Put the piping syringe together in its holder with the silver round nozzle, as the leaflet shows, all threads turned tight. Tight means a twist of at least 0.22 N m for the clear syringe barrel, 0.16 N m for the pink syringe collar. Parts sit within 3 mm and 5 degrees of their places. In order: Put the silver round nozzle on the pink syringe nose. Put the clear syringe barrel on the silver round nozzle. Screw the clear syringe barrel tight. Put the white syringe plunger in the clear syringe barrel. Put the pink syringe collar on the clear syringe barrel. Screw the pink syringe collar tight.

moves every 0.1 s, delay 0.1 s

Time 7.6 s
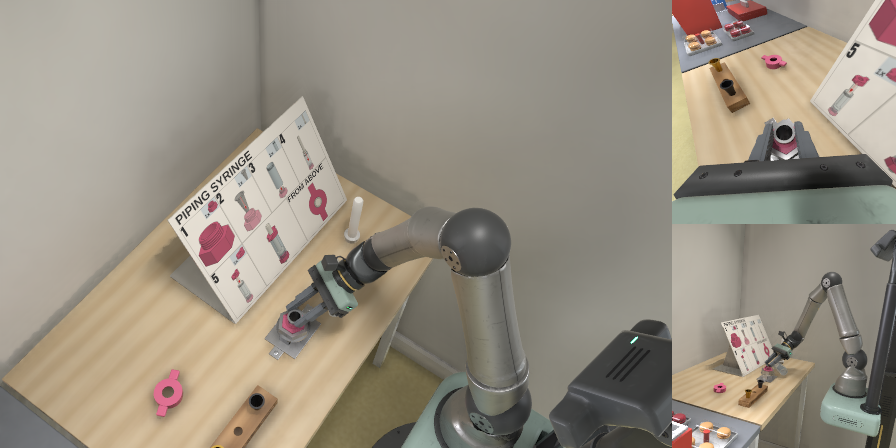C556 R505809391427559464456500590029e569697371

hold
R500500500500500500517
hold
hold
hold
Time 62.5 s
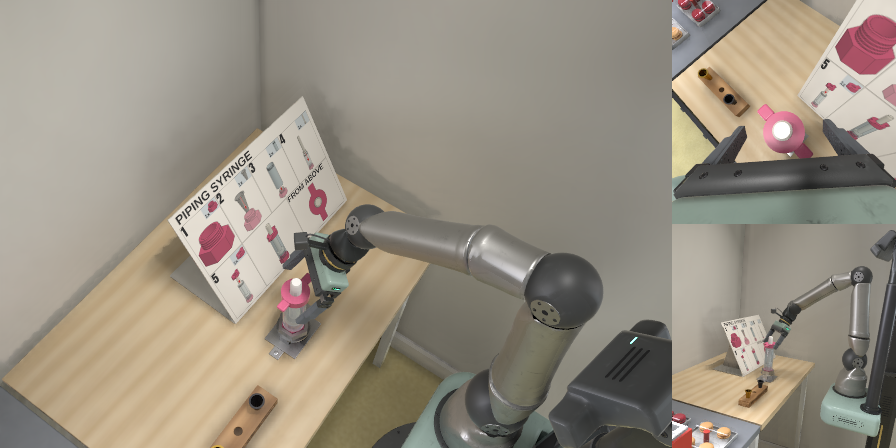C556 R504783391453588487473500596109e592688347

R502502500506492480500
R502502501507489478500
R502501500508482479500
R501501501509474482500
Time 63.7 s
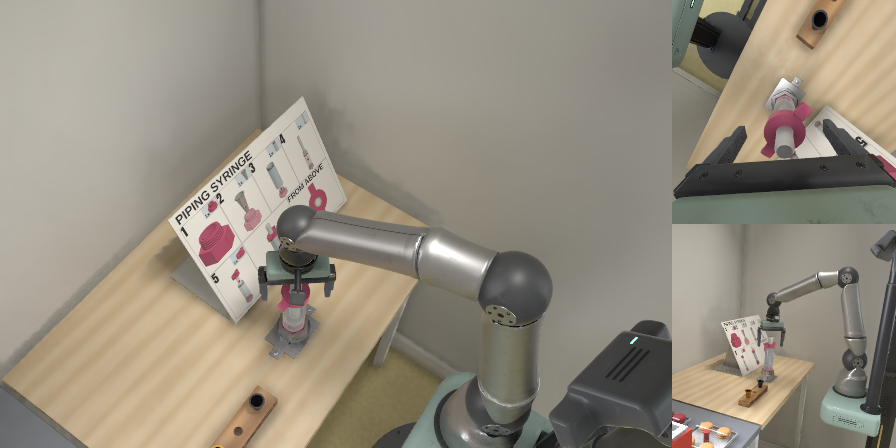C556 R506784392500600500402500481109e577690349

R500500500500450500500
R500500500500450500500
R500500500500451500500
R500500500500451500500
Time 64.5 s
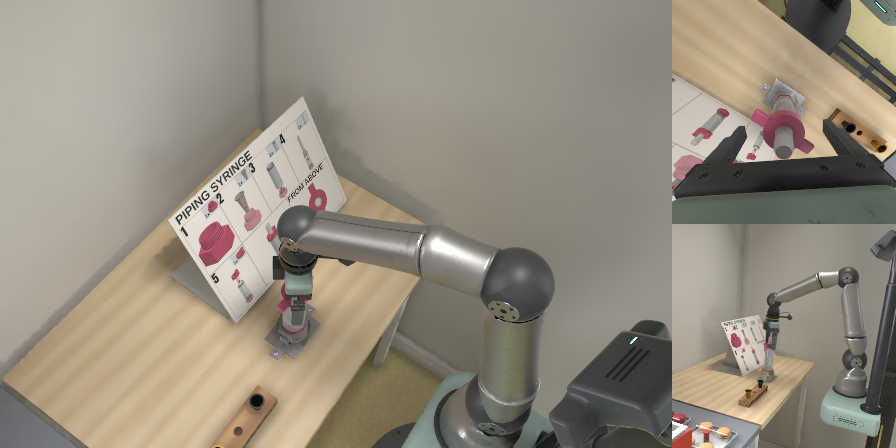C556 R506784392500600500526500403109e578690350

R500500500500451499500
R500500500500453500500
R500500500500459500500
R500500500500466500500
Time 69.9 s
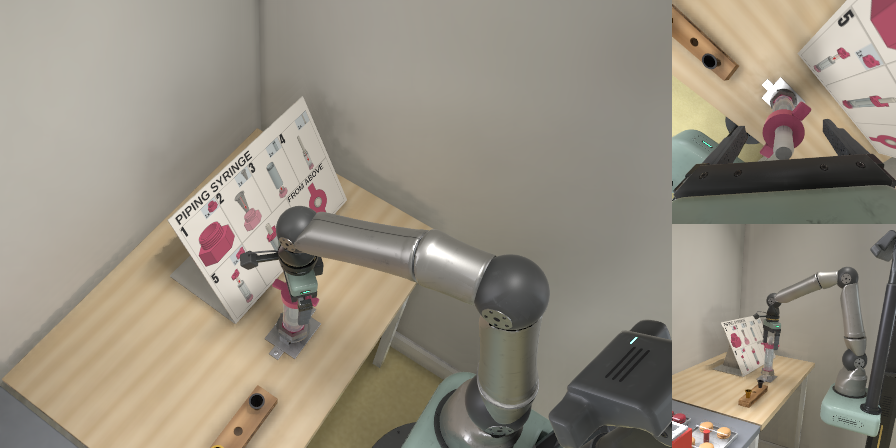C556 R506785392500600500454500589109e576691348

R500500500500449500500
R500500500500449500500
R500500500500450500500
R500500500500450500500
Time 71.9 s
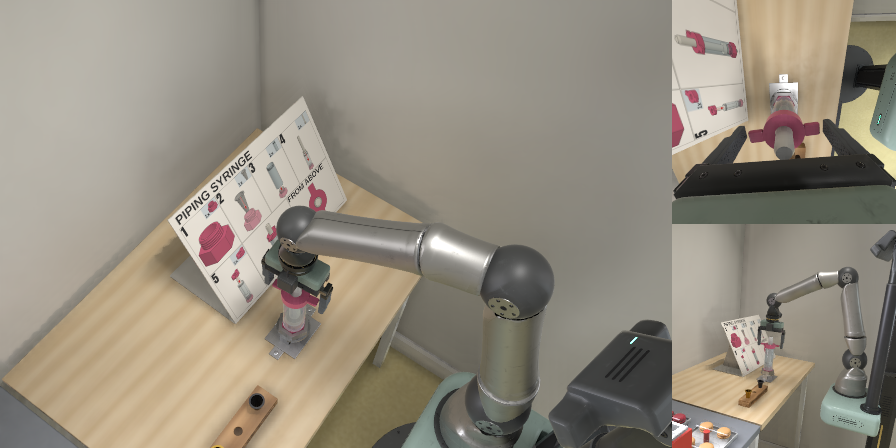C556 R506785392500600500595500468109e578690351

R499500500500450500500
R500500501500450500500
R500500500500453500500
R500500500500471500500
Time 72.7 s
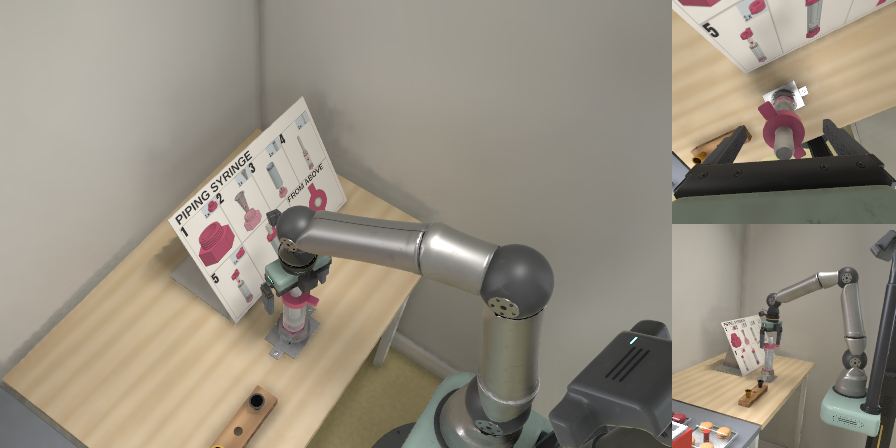C556 R506785392500600500581500559109e578690351

R500500500500501500460
R500500500500500500460
R500500500500500500480
hold
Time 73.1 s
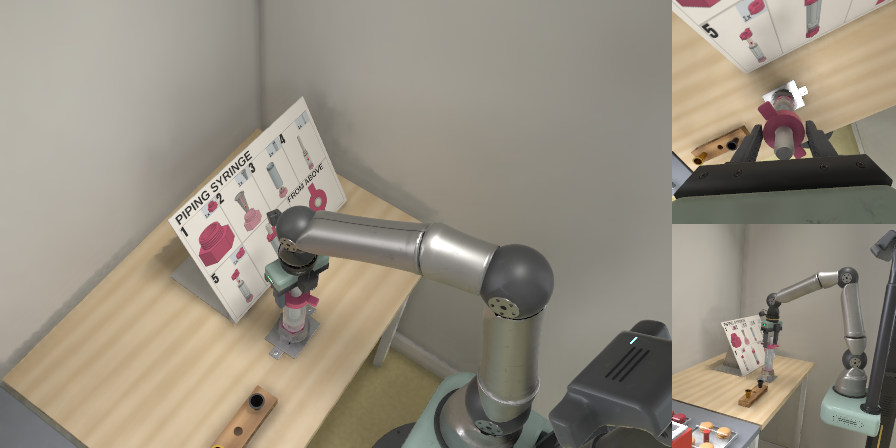C556 R506785392500600500581500558055e578690351

hold
R500500500500503500500
R500500500500522500495
R500500500500541500500
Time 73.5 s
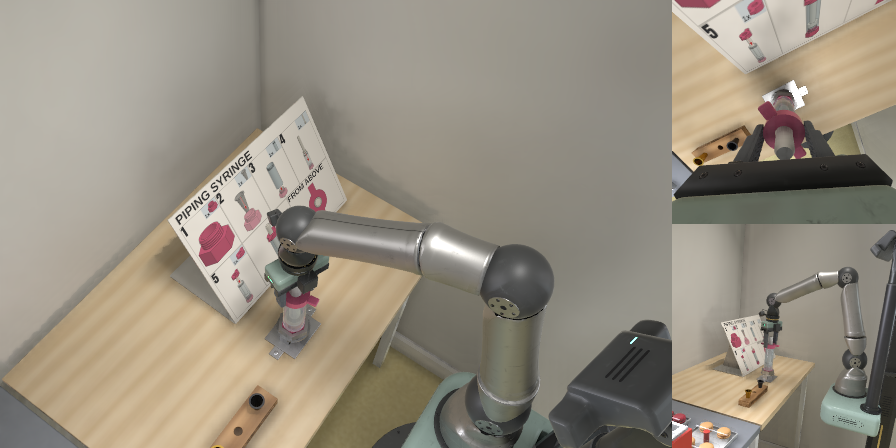C556 R506785392500600500585500552055e578690351

R500500500500549500500
R500500500500551500500
R500500500500551500500
R500500500500550500500
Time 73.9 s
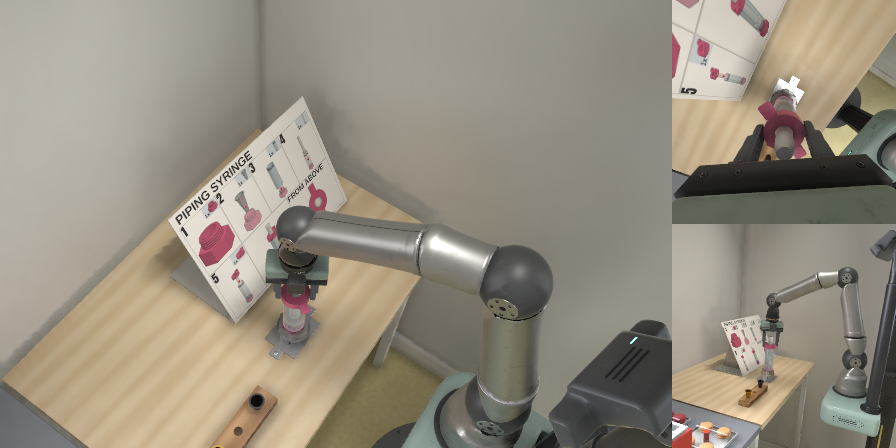C556 R506785392500600500598500480055e578690351

R500500500500550500500
R500500500500551500500
R500500500500551500500
R500500500500551500500
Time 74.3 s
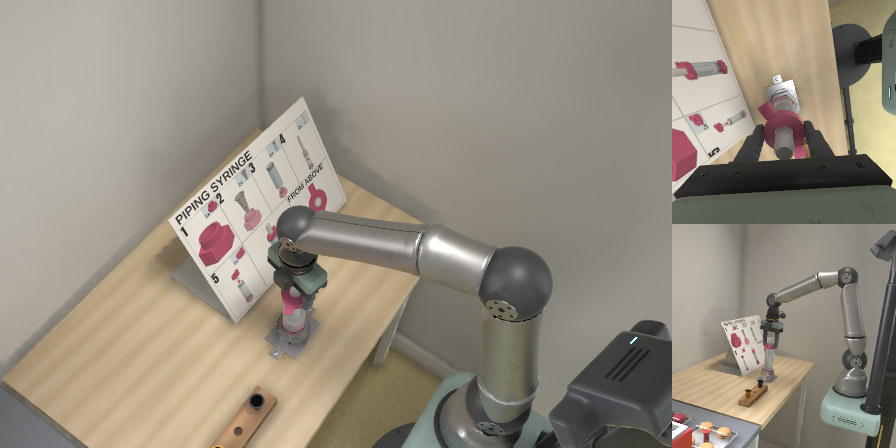C556 R506785392500600500555500417055e578690350

R500500500501551500500
R500500500501551500500
R500500501500550500500
R500500501500550500500
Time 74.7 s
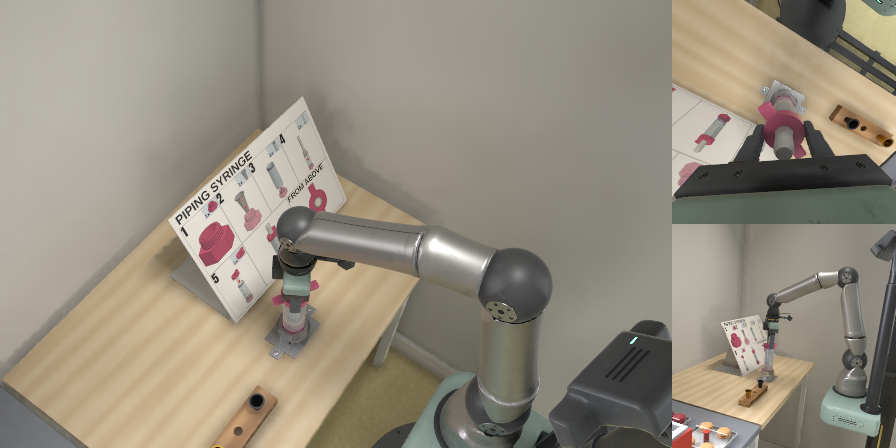C556 R506785392500600500480500402055e577690350

R500500500501551500500
R500501500501551500500
R500500501500551500500
R500500501500551500500
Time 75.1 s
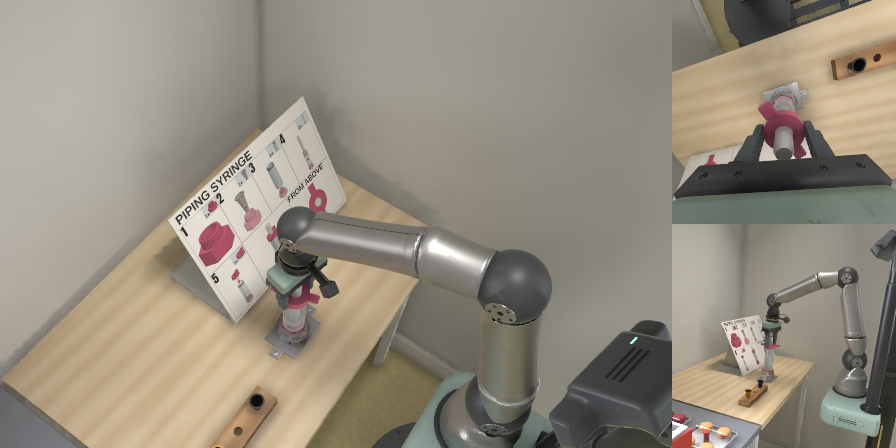C556 R506785392500600500422500437055e577690349

R500501500500551499500
R501501500500550499500
R501501500500550500500
R501501500500551500500e497500495
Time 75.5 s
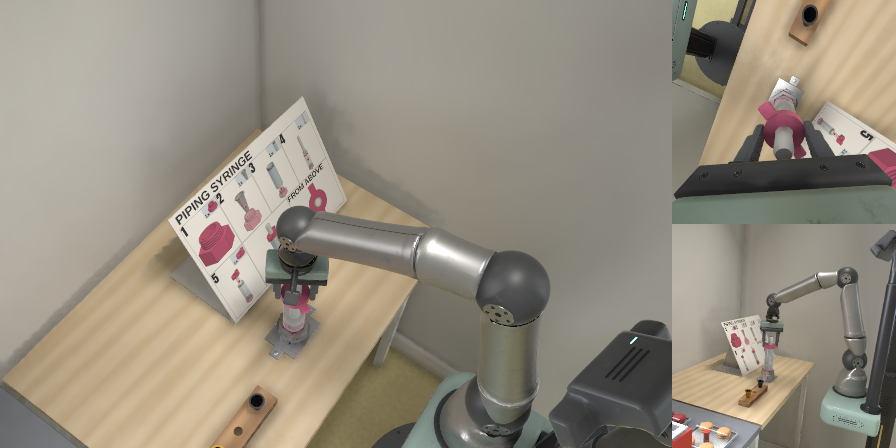C556 R506785392500600500402500520055e577690349

R500501500500551499500
R500501500500551499500
R501501500500551500500
R500501500500550500500
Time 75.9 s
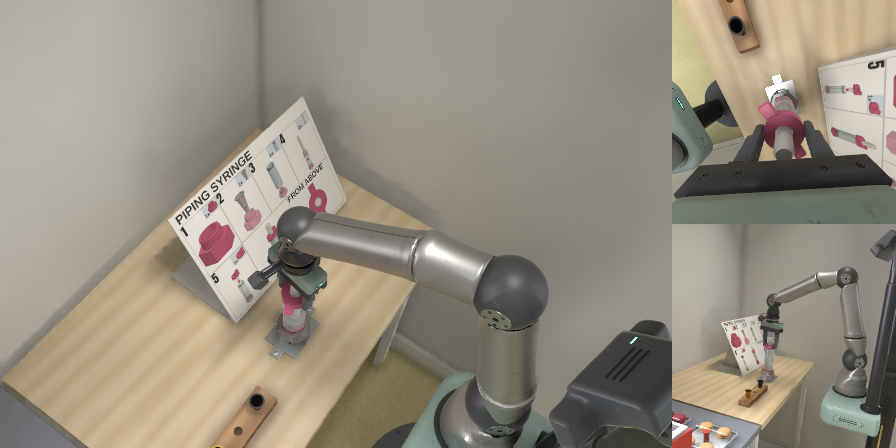C556 R506785392500600500445500584055e576690347

R500501500500550499500
R500501500500547499500
R500500500500530500500
hold
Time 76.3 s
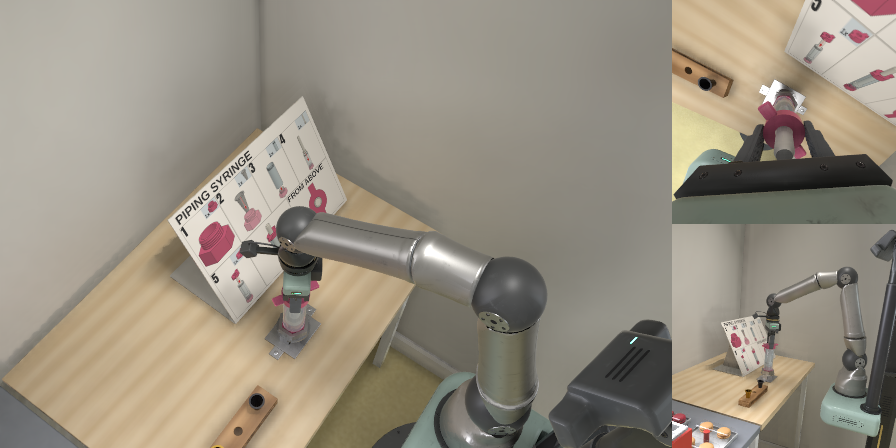C556 R506785392500600500513500599055e575691346

hold
hold
R500500500500500500540
R500500500500500500540
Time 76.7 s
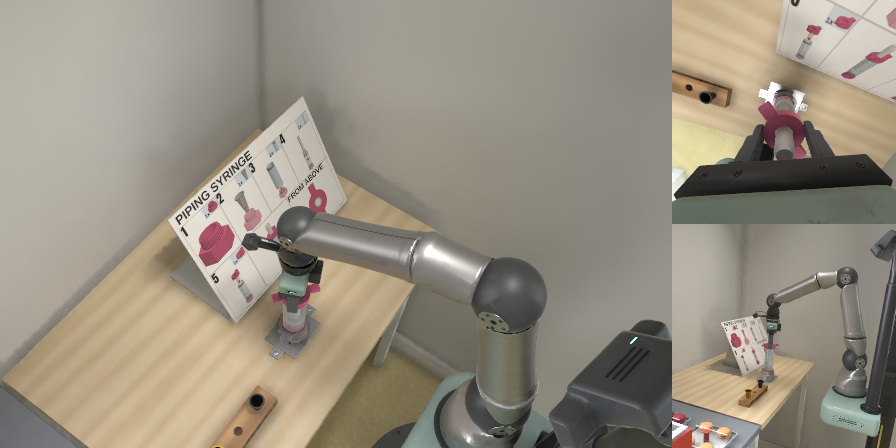C556 R506785392500600500517500599056e575691346

R500500500500500500540
hold
hold
hold
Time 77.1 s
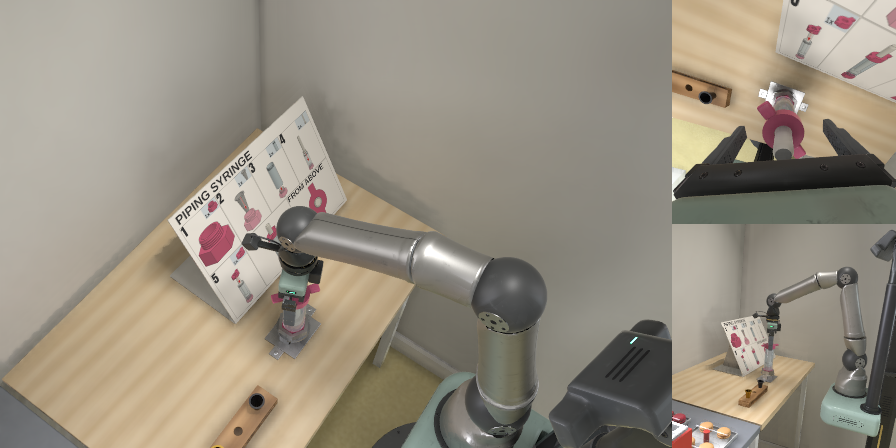C556 R506785392500600500517500599110e575691346

R500500500500488500500
R500500500500467500500
R500500500500453500500
R500500500500449500500
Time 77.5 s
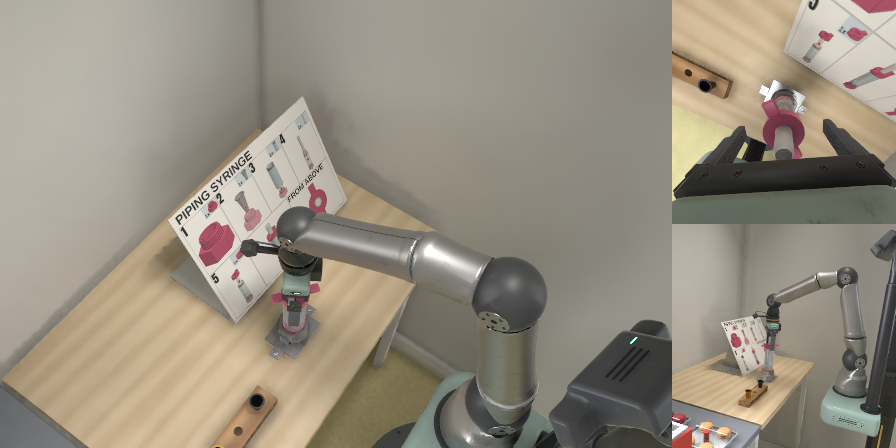C556 R506785392500600500493500600110e575691347

R500500500500449500500
R500500500500449500500
R500500500500449500500
R500500500500449500500
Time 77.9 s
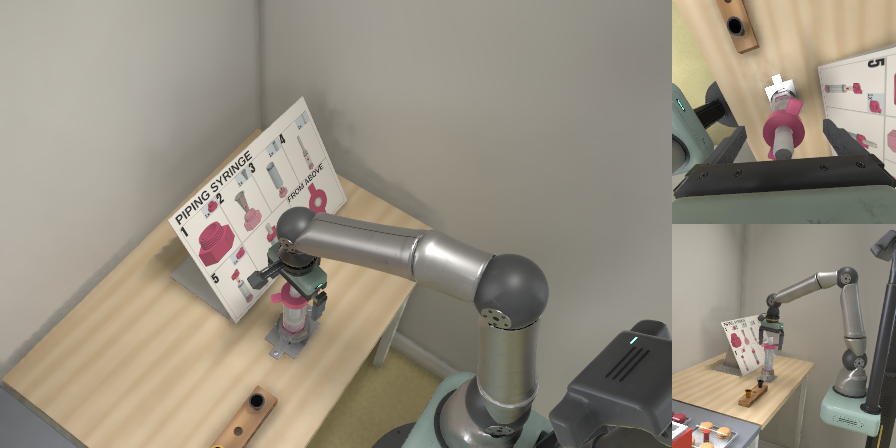C556 R506785392500600500418500557110e576690348

R500500500500449500500
R500500500500449500500
R500500500500449500500
R500500500500449500500
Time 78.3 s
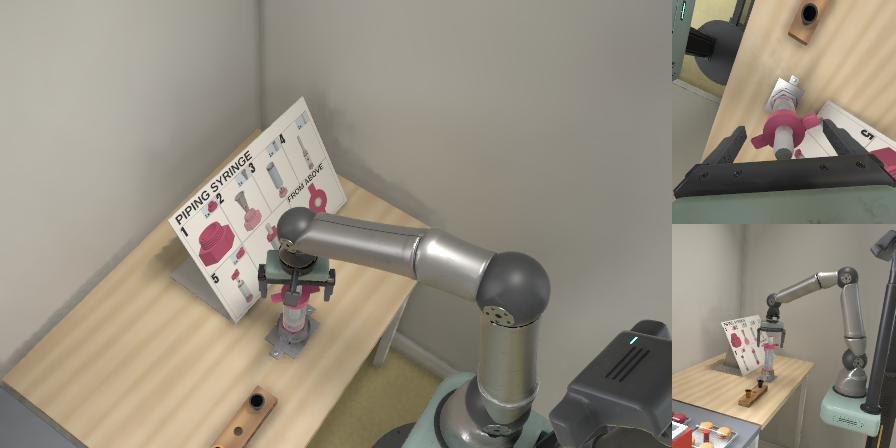C556 R506785392500600500402500482110e577690349

R500501500500449499500
R501501500500449499500
R500500500500449500500
R500499500500449500500
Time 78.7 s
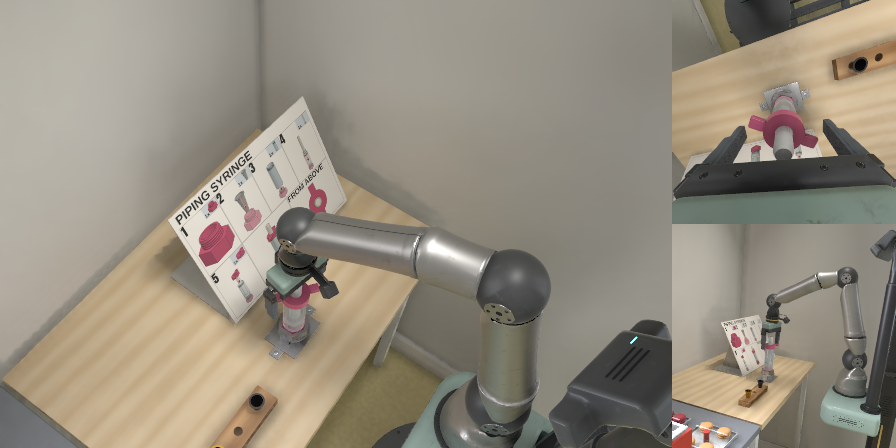C556 R506785392500600500444500417110e577690350

R500500500500450500500
R500500500500450500500
R500500500500449500500
R500500500500449500500
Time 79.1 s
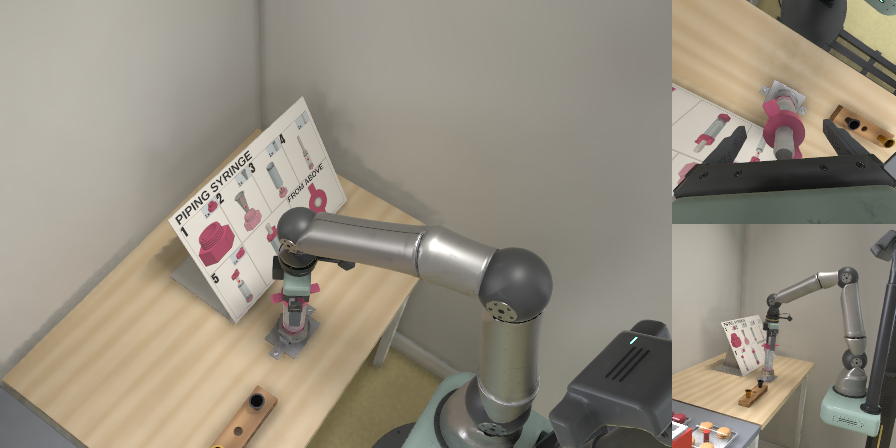C556 R506785392500600500519500402110e578690350

R500500500500449500500
R500500500500449500500
R500500500500461500500
R500500500500482500500
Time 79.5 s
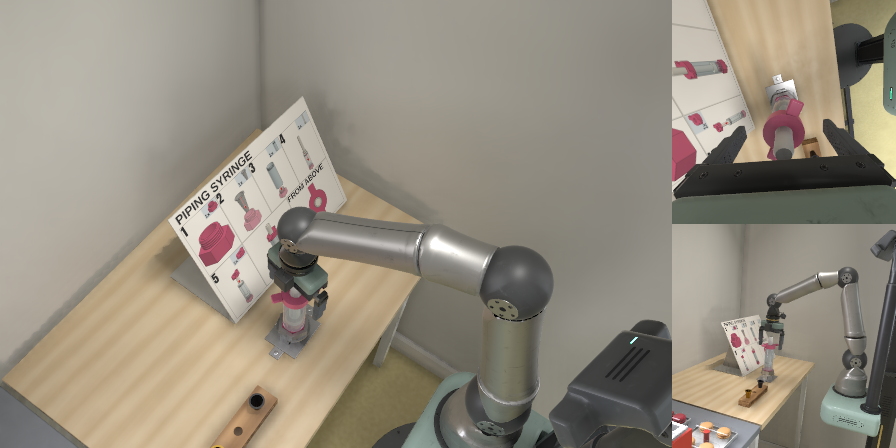C556 R506785392500600500582500443110e578690351

hold
hold
R500500500500500500460
R500500500500500500460
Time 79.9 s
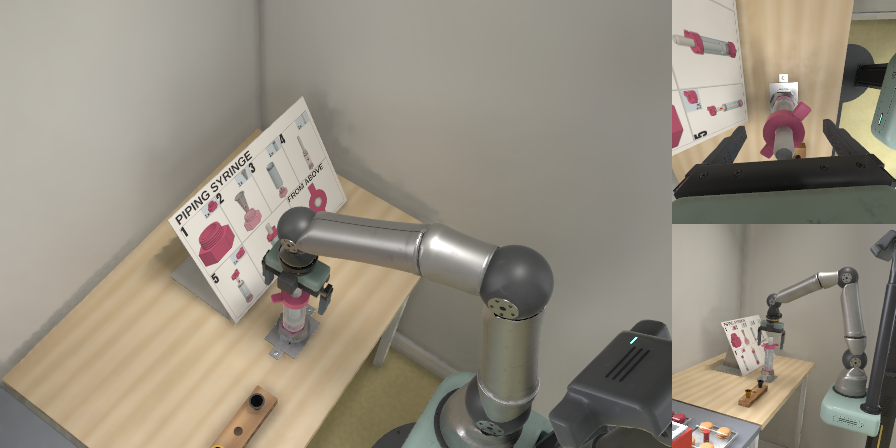C556 R506785392500600500587500450110e578690351

R500500500500500500460
R500500500500500500481
hold
hold
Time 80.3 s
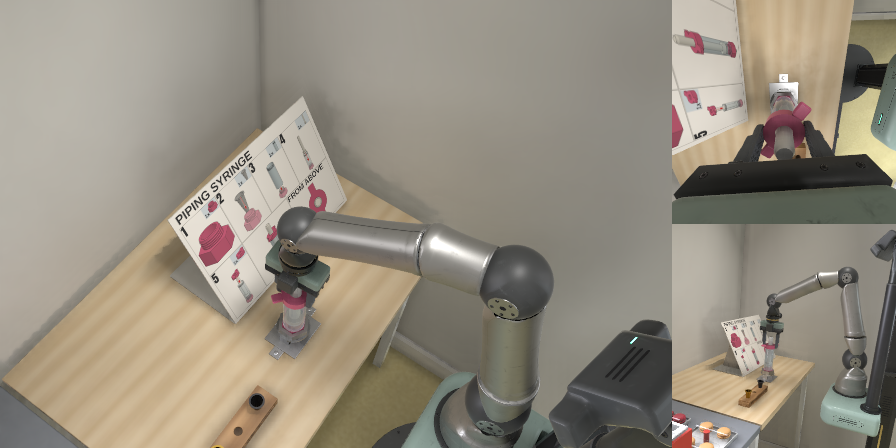C556 R506785392500600500587500450055e578690351

R500500500500504500500
R500500500500522500495
R500501500500541500500
R500501500500549500500
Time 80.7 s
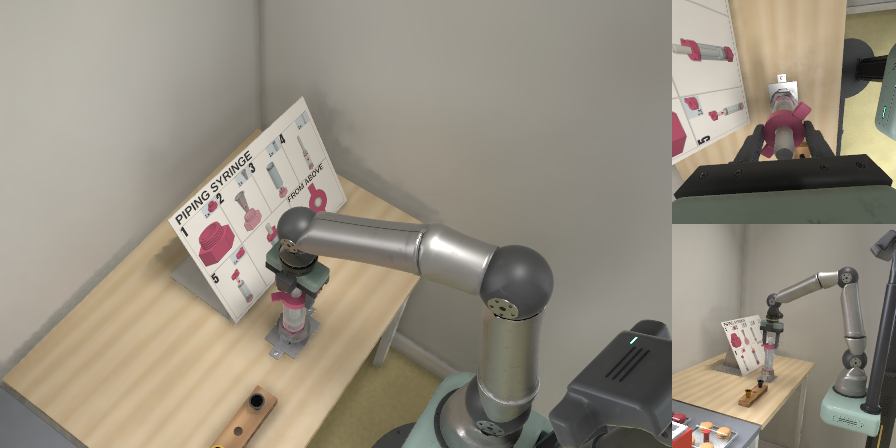C556 R506785392500600500573500431055e578690351

R500501500500551500500
R500501500500551500500
R500501500500551500500
R500501500500551500500
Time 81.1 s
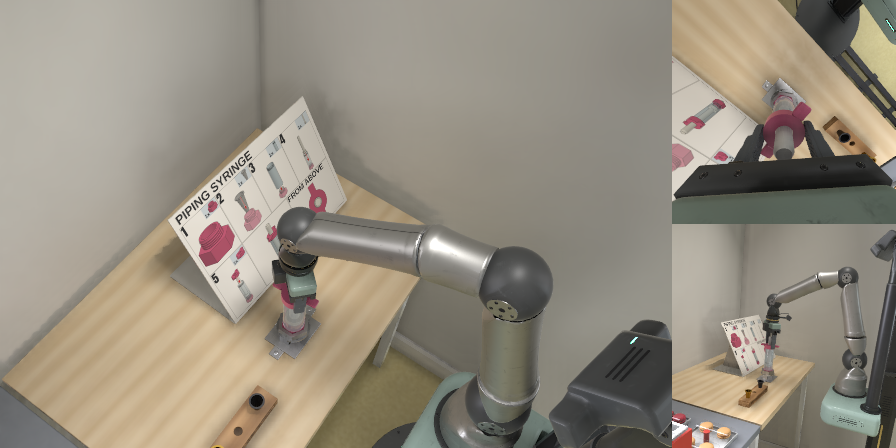C556 R506785392500600500503500400055e578690350

R500501500500551500500
R500501501500552500500e496501496
R500501500500551500500
R500501500500551500500
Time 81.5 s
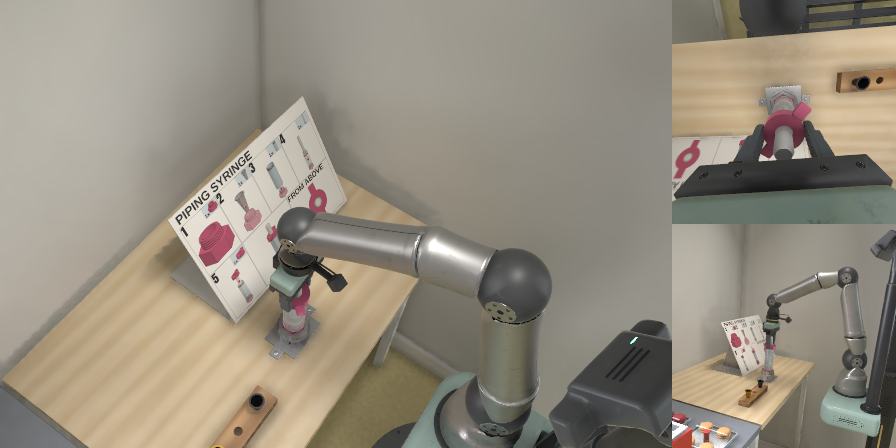C556 R506785392500600500438500422055e577690349

R500501501500551500500
R500501500500551500500
R500501500500551500500
R500501500500551500500
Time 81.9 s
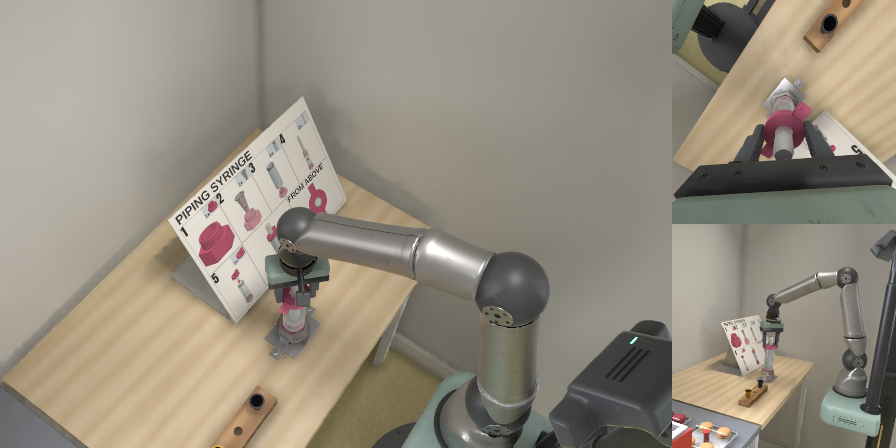C556 R506786392500600500401500489055e576691348

R500501500500551500500
R500501500500551500500
R500501500500551500500
R500501500500551500500
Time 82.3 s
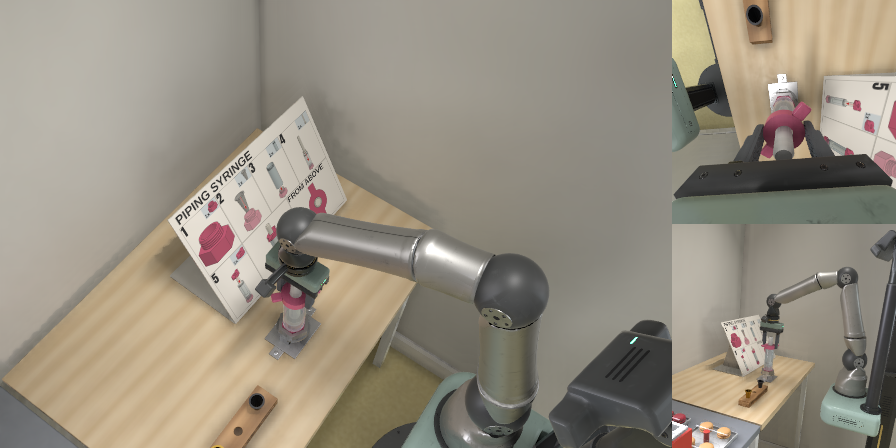C556 R506786392500600500429500570055e576691348

R500501500500551500500
R500501500500551500500
R500501500500548500500
R500501500500530500500
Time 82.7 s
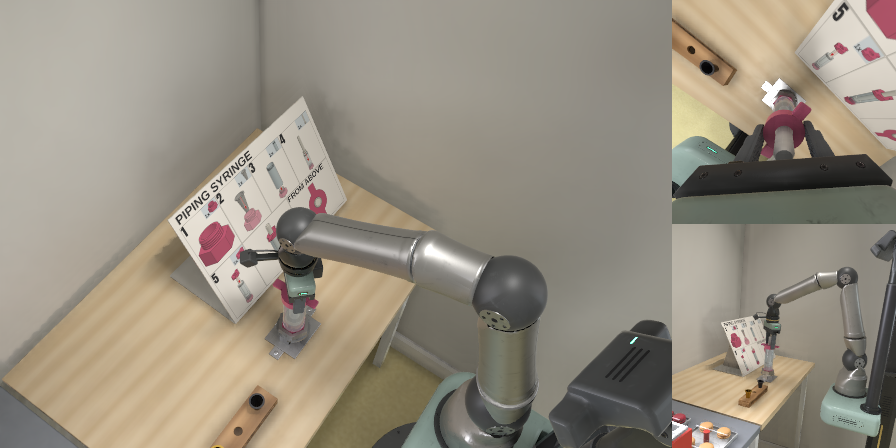C556 R506786392500600500499500600055e575691347

hold
hold
hold
R500500500500500500540
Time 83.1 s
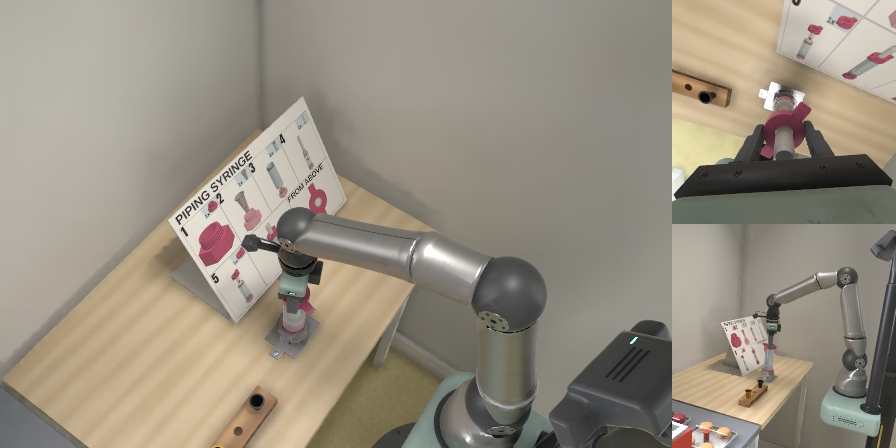C556 R506786392500600500516500599055e575691347

R500500500500500500540
R500500500500499500537
hold
R500500500500500500500
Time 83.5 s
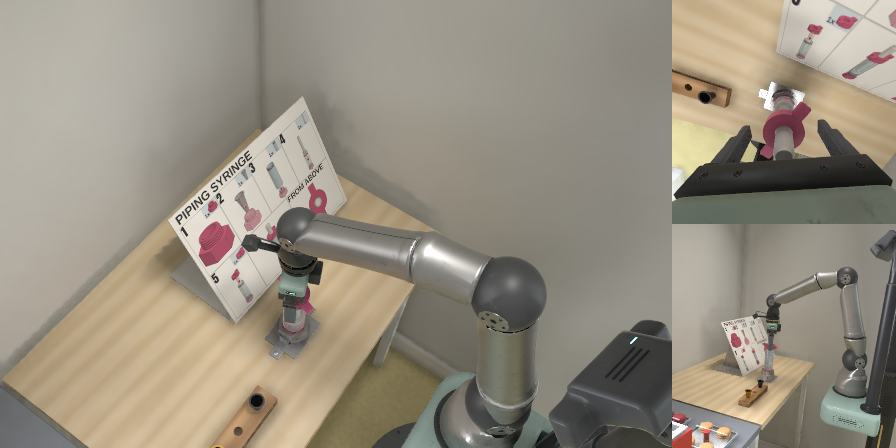C556 R506786392500600500516500599110e575691347

hold
R500500500500488500500
R500500500500467500500
R500500500500453500500
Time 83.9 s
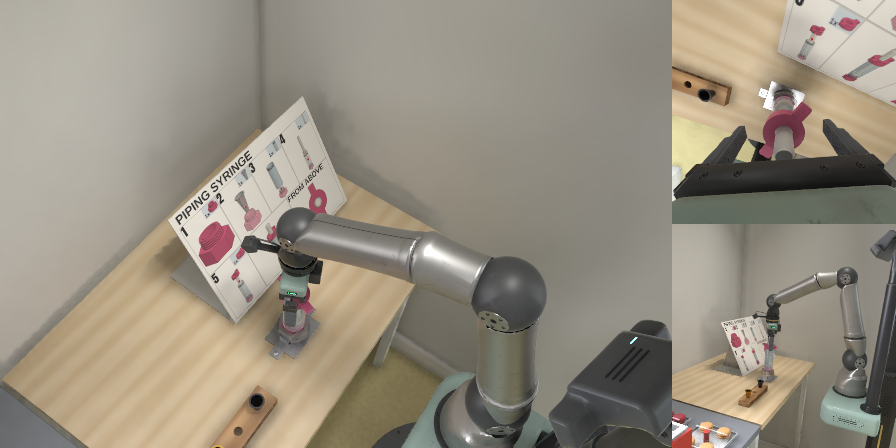C556 R506786392500600500501500600109e575691347

R500500500500449500500
R500500500500449500500
R500500501500449500500
R500500500500449500500
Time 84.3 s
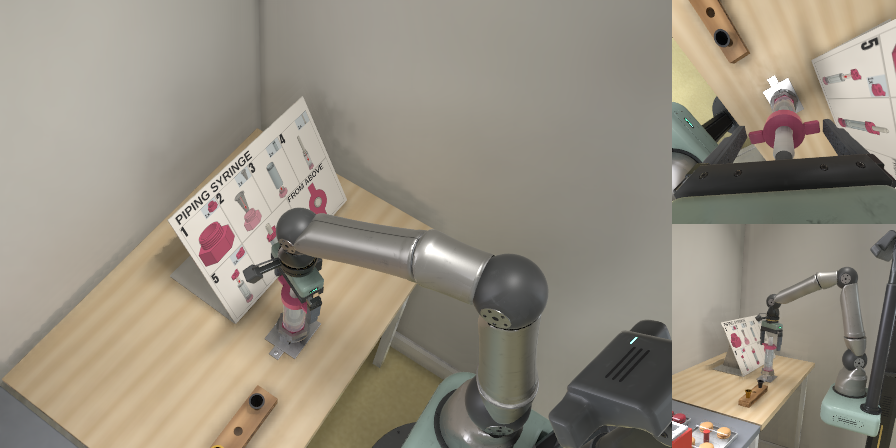C556 R506786392500600500430500572109e576691348

R500500500500449500500
R500500500500449500500
R500500500499449500500
R501500500500449500500
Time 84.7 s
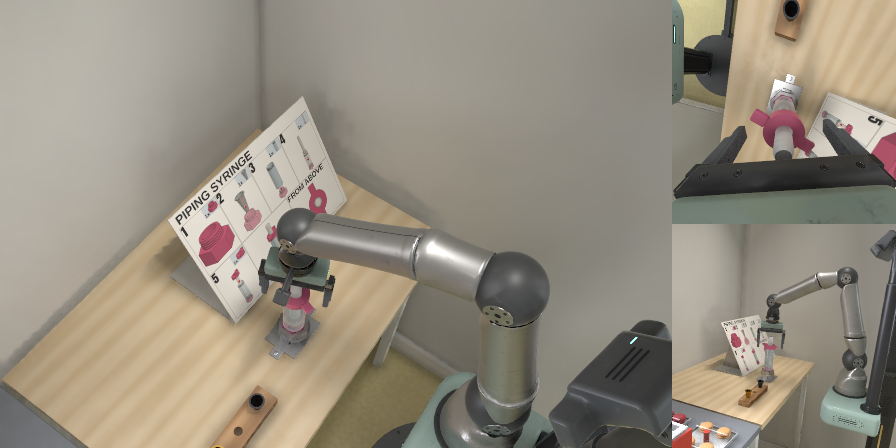C556 R506786392500600500400500500109e577691349

R500500500500449500500
R500500500500449500500
R500501501500449500500
R500500500500449500500
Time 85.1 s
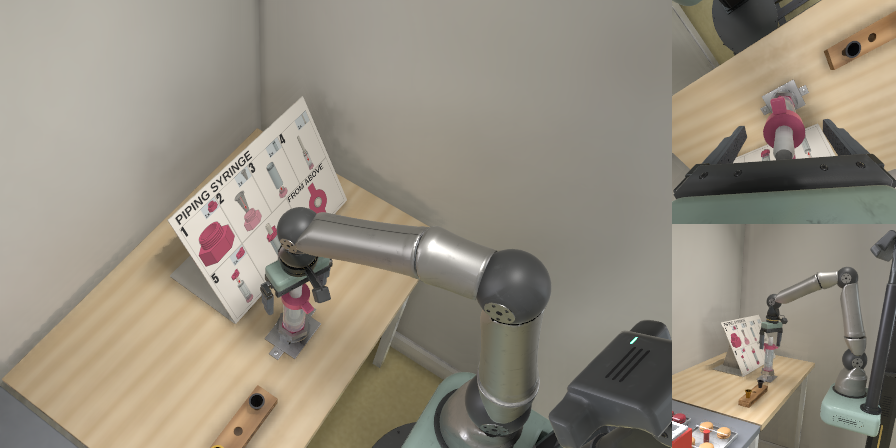C556 R506786392500600500423500437109e577690350

R500500500500449499500
R500500500500449500500
R500500500500449500500
R500500500500449500500
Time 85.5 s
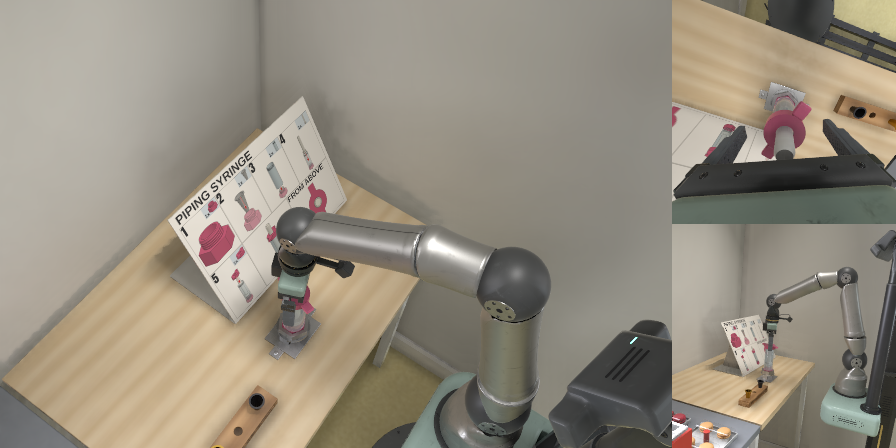C556 R506786392500600500501500400109e577690351

R500500500500449500500
R500500500500449500500
R500500500500449500500
R500500500500449500500
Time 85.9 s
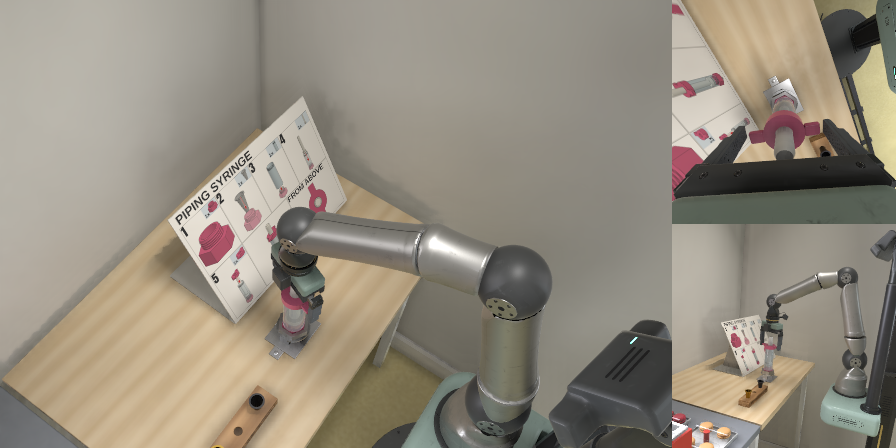C556 R506786392500600500572500431109e578690351

R500500500500449500500
R500500500500449500500e499500498
R500500500500449500500
R500500499500461500500
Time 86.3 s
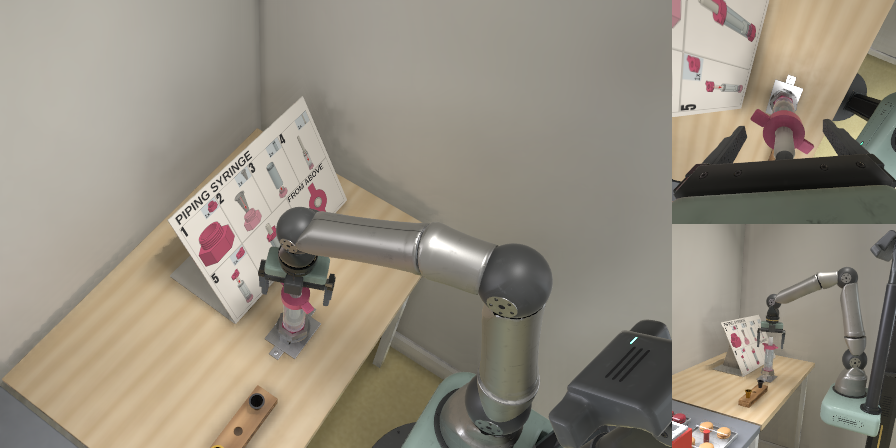C556 R506786392500600500600500503109e578690351

R500500501500482500500
R500500500
hold
hold
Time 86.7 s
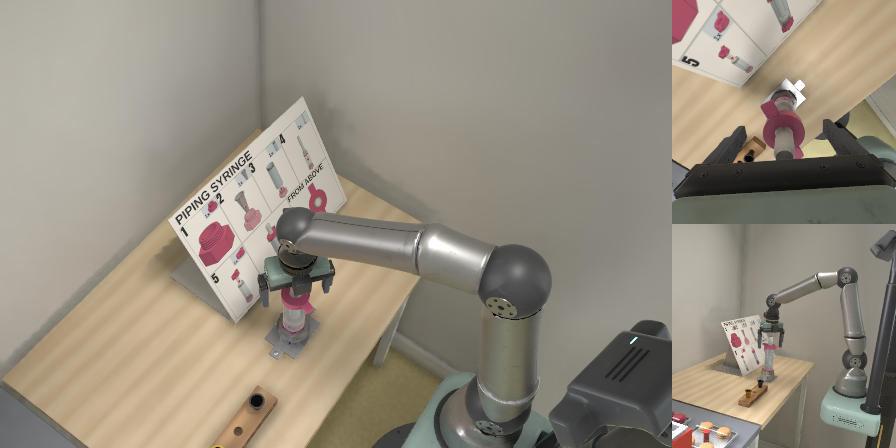C556 R506786392500600500596500529109e578690351

R500500500500500500460
R500500500500500500460
R500500500500500500460
R500500500500500500477
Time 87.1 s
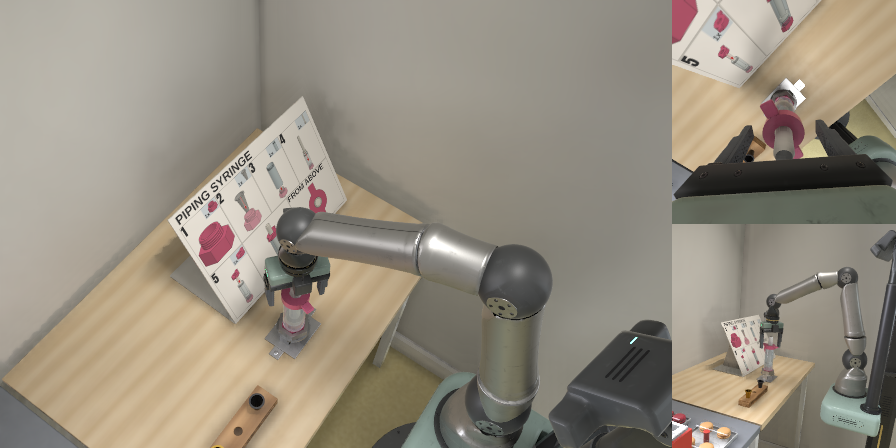C556 R506786392500600500596500529064e578690351

hold
hold
R500500500500512500500
R500500500500532500495
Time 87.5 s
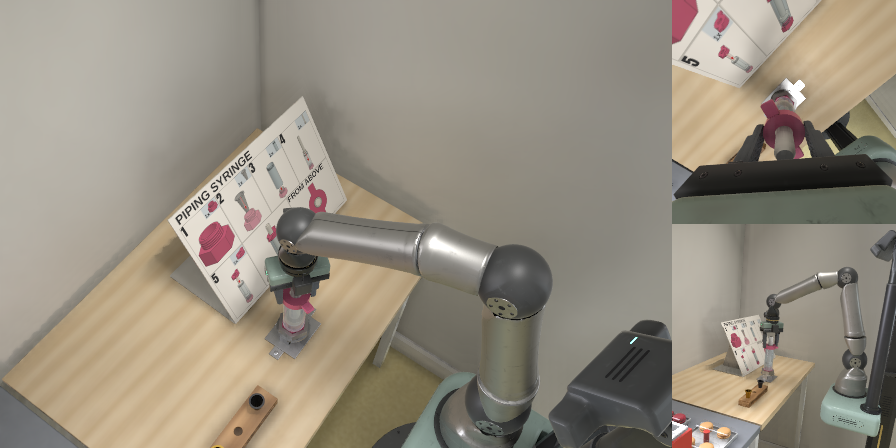C556 R506786392500600500597500526055e578690351

R500500500500545500500
R500501500500549500500
R500501500500550500500
R500501500500550500500
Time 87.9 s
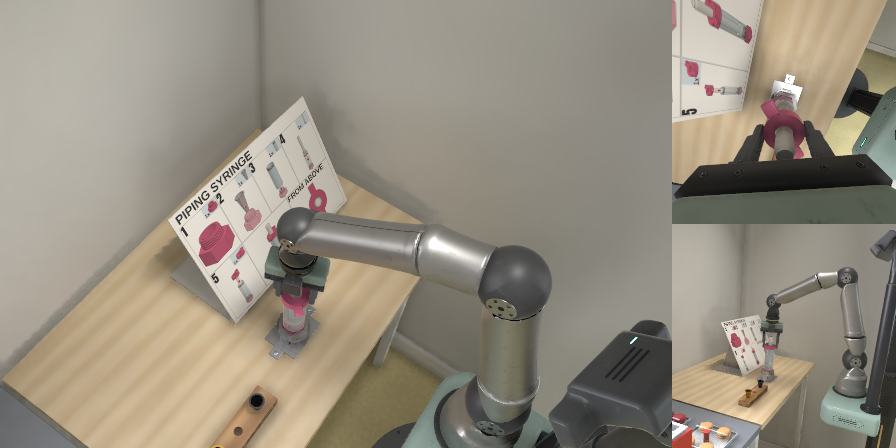C556 R506786392500600500591500459055e577690351

R500501500500550500500
R500501500501550500500
R500501500501550500500
R500501501500550500500
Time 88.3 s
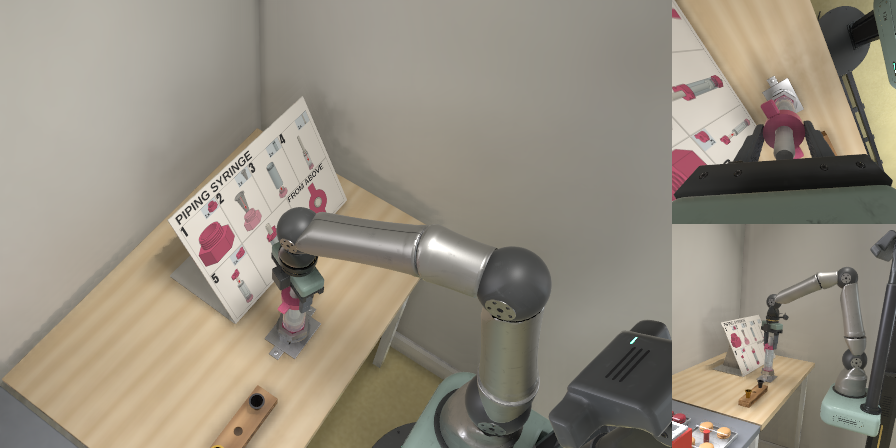C556 R506786392500600500537500407055e577690350

R500501501500550500500
R500501500501550500500
R500501500501549500500
R500501501500549500500
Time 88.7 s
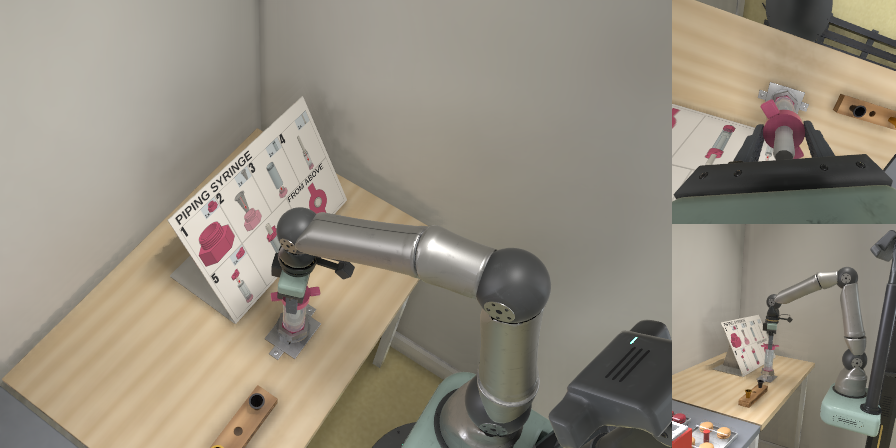C556 R506786392500600500461500408055e577690350

R500501501500550499500
R500501501500550499500
R500501500501550499500
R501501500501550499500
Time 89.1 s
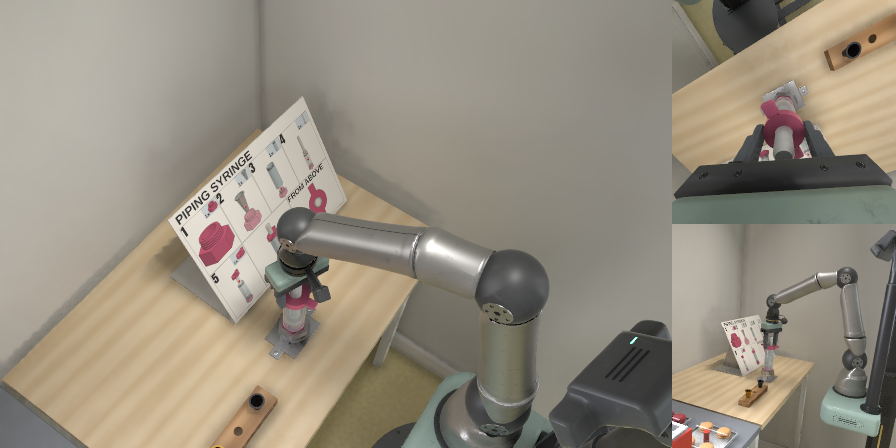C556 R506786392500600499408500461055e576691349

R501501500500549500500
R501501501500550500500
R500501500500550499500
R500501500500549499500
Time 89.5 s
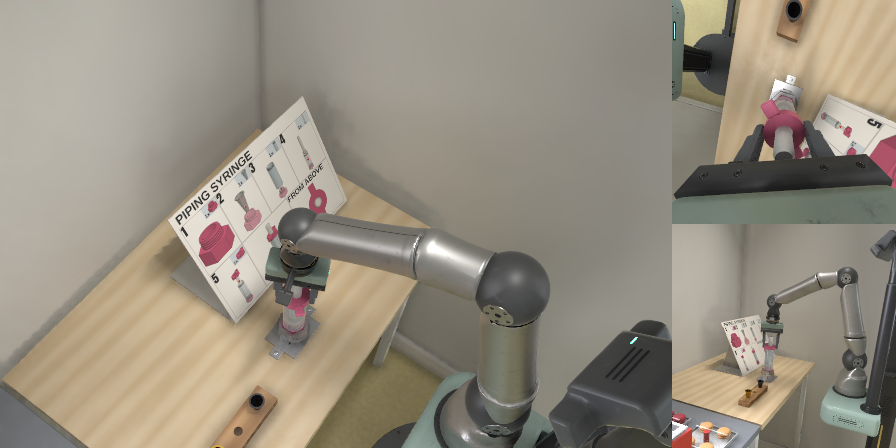C556 R506786392499600500407499536055e576691348

R500501500500543499500
R501501500500531499500
R501501500500522500500e497500496
R500501500500520500500
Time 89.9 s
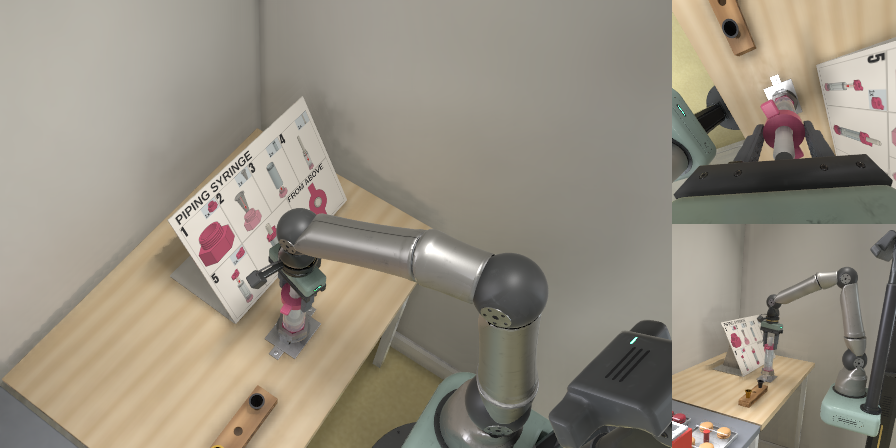C556 R506786392500600500441500580055e576691347

R500501500500520499500
R500501500499520500500
R500500500500516500500
R500500500500508500500
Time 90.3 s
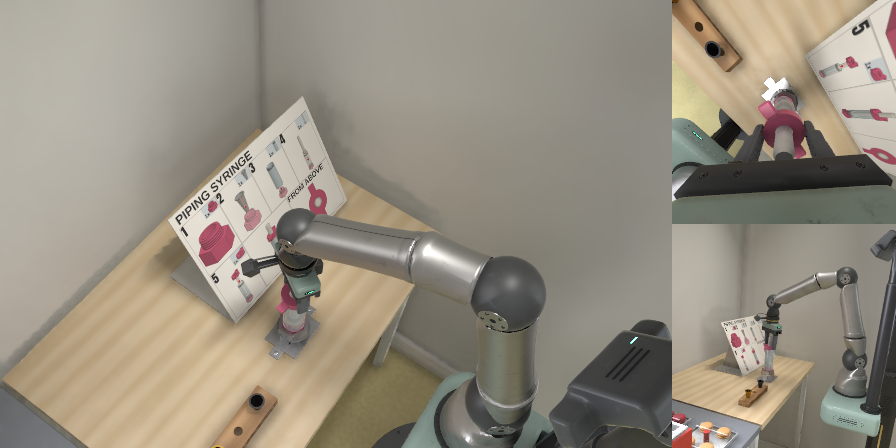C556 R506786392500600500466500594056e575691347

hold
hold
R500500500500501500519
hold
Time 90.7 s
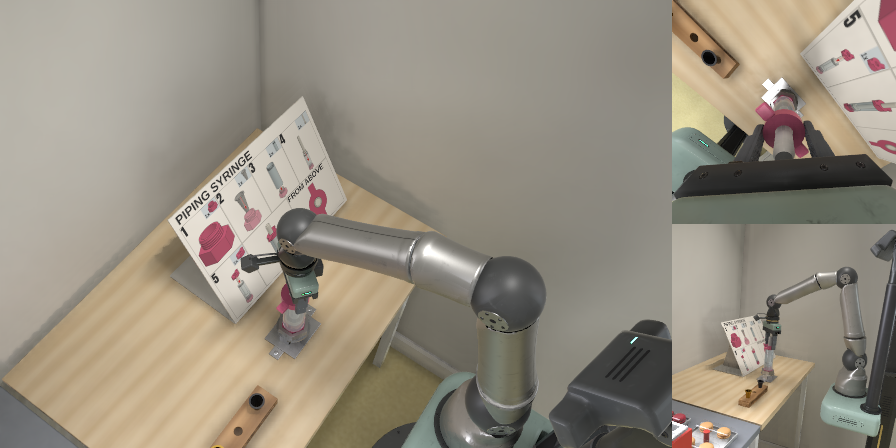C556 R506786392500600500469500595056e575691347

hold
hold
hold
hold
R500490500
